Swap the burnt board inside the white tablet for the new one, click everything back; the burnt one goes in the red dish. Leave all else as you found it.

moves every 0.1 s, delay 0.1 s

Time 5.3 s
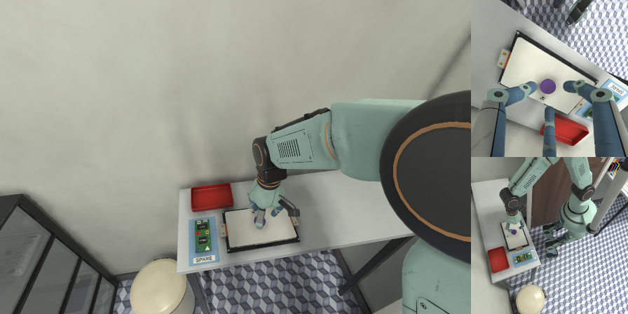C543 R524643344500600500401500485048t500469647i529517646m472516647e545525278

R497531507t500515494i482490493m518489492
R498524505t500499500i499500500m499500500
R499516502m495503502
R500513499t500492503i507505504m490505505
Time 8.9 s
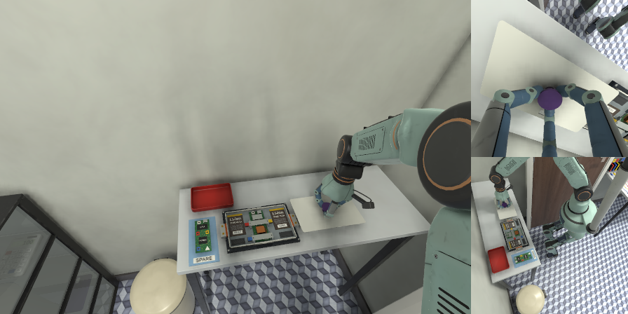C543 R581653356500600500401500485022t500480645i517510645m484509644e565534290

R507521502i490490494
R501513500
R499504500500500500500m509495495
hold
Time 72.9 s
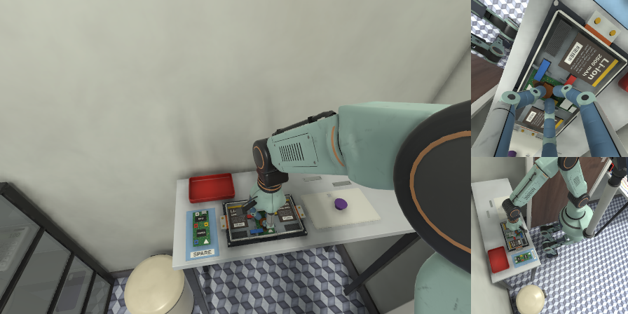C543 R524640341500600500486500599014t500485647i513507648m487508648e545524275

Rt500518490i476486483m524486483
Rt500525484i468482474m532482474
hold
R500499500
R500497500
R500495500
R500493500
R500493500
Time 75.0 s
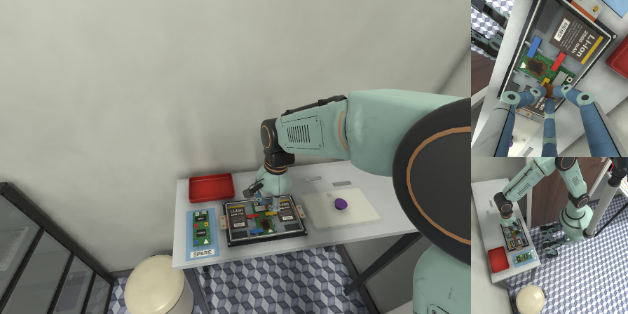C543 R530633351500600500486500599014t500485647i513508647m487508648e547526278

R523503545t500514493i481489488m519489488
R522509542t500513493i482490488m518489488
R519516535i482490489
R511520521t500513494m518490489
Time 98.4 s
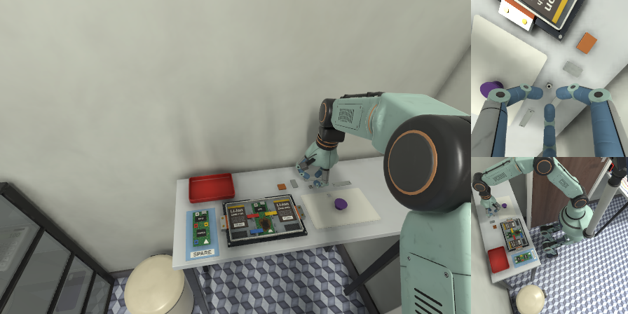C543 R569636374500600500486500599034t500475641i522513641m478513641e560540294

Rt500452502i542525501m458524502
Rt500470496i526515496
Rm488507497
hold
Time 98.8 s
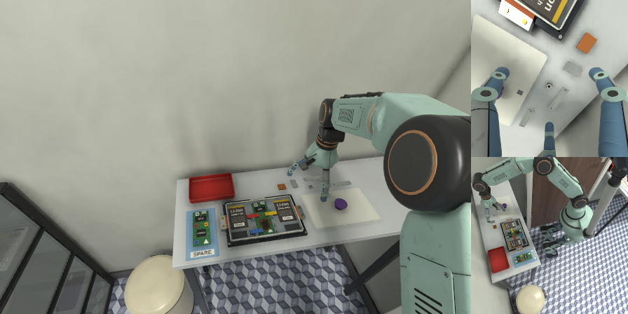C543 R569636374500600500486500599142t500420647i569540647m432539648e560540294

Rt500499500m498501499
R496497497t500513501i490494500m509495500
R490491493t500515500
R481490487500506500500i491495499m509495499
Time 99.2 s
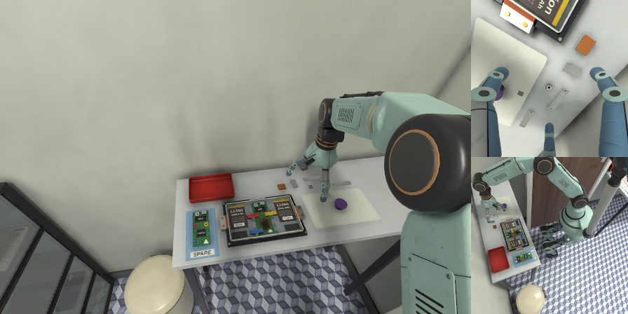C543 R568635373500600500486500599133t500426648i564537647m435537647e560539294

R471494479500517500500t500506499i492495499m508495499
R468497476500528500500t500504500i491494500m509495500
R470498478499535500500t500505500i490494500m510494500
R471498479499539500500t500506500i489494500m510494500
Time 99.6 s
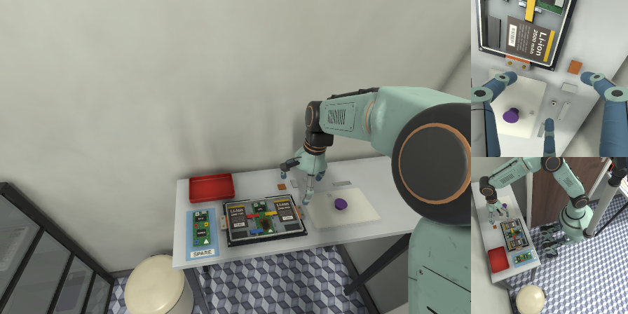C543 R555633365500600501517499599109t500436647i553530647m446531647e555533287

R473499480500540500500t500507500i490494500m510494500
R474499481500540500500t500508500i490494500m510494500
R475499482500539500500t500508500i490494500m510494500
R474499482500540500500t500508500i489494500m510494500
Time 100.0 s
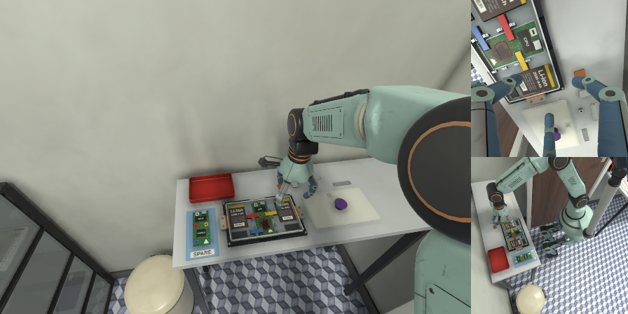C543 R543632356500600500570500571084t500445647i541523647m458524647e551528281

R472498480500539500500t500508500i489494500m511494500
R472499479500536500500t500511500i489494500m511494500
R475499482500527501500t500512500i489494500m511494500
R483499488500517501500t500512500i489494500m511494500
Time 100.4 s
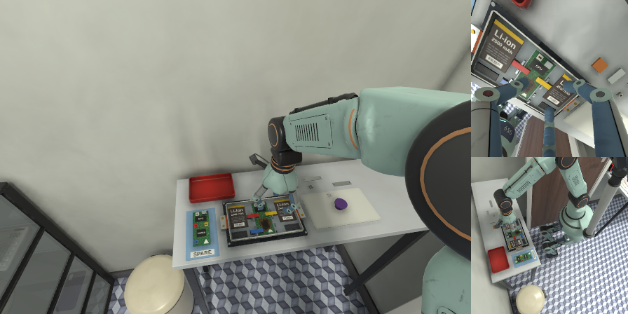C543 R531632348501600500597499524056t500457647i528516647m471517647e548524276

R492500494t500512500i489494500m511494500
R498500499499502500500t500512500i491494500m511494500
Rt500512500i495497500m505497500
Rt500512500i497498500m504498500
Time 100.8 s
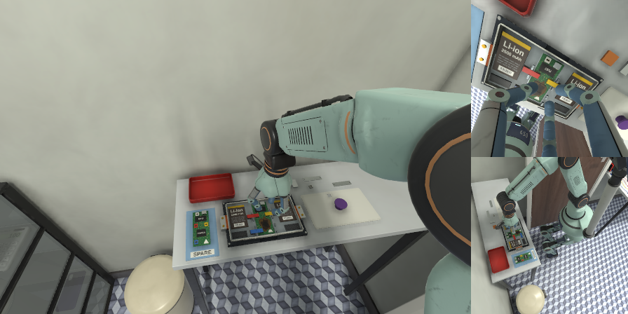C543 R528632345500600500599500514027t500472647i516509647m484510647e547523274

Rt500502499i496498498m504498498
Rt500503498i492496496m508495496
R500501500t500503500i499500500m501499500
R499505500t500505499i498499499m502499499
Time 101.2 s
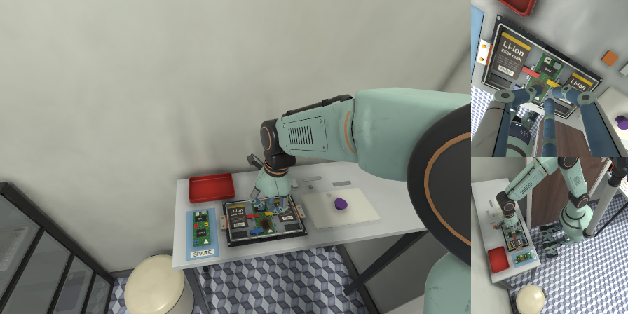C543 R528632345500600500599500514014t500480646i510506645m489506645e547523274

R499509501t500506498i495497497m505497497
R498513502t500507497i491495495m509495495
R498514502t500498501i502501501m498501501
R498513501t500499501i501501501m499501501
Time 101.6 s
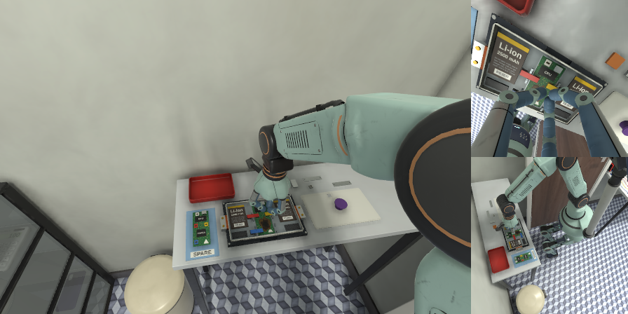C543 R527636346500600500599500514002t500487644i507503643m493503643e546524276

R499511500t500503499i497499498m503499498
R499508500t500506498i494497497m506497497
R500506500t500497502i506503503m494503503
Rt500496503
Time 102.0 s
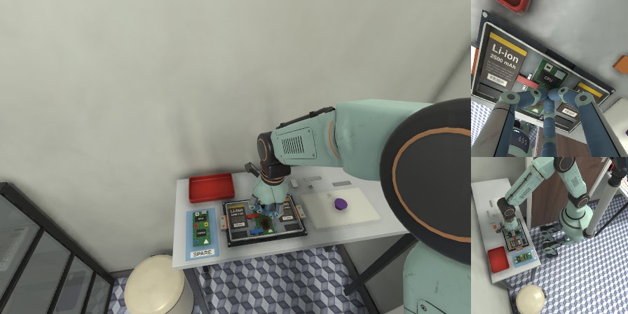C543 R527640346500600500599500514001t500489644i507503643m493503643e546526279

Rm494504503
Ri505503503m495504503
Rm494504503
Rt500505500i496498500m500501503
Rm501500502
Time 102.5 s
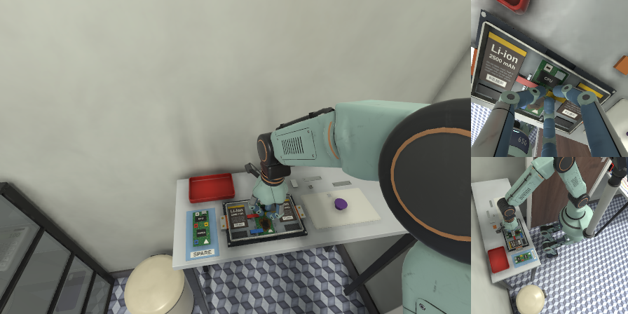C543 R527641346500600500599500514012t500484647i514508647m490505645e546526279

Rt500505500i495497500
Rt500505500i495498500m503499501
Rt500505500i495498500m503499501
Rt500505500i495497500m503499501
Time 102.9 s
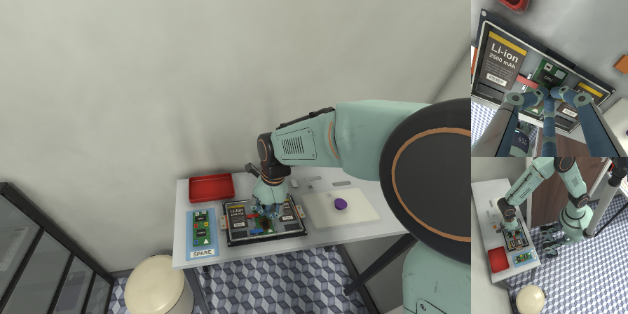C543 R527640346500600500599500514003t500491647i509505647m492504646e546526279

Ri495497499m504498500
Rt500503498i495497497m503499498
R499502500t500504497i493496495m505498497
R499500500
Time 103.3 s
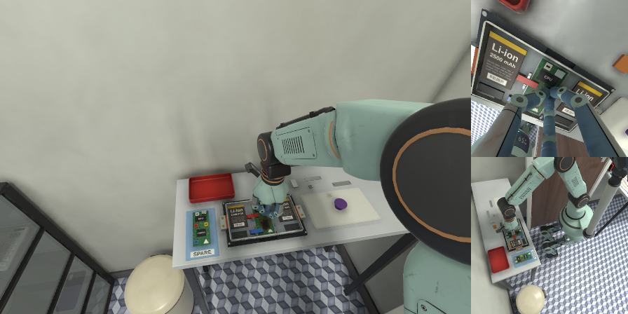C543 R527640346500600500599500514000t500493648i508504649m492504647e545526279

R500499500i494496496m504498498
R500497500
R500495500
R500492500
